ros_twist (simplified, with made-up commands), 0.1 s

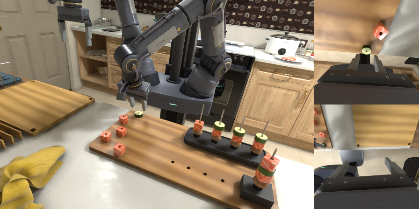R 331 -340 261, 0 0 -100, 0 -100 0, 110. L 366 -36 61, -41 3 -91, -6 -100 0, 42. Base. Camera 976 228 421, -85 -26 -46, -34 94 9

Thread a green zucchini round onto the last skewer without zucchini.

right_twist: {linear: {x: 0.000, y: 0.000, z: 0.000}, angular: {x: 0.00, y: 0.00, z: 0.00}}
right_gripper: {position: 0.110}
left_twist: {linear: {x: -0.001, y: 0.002, z: -0.046}, angular: {x: 0.00, y: 0.00, z: 0.00}}
left_gripper: {position: 0.042}
cmd_vel: {linear: {x: 0.000, y: 0.000}, angular: {z: 0.00}}
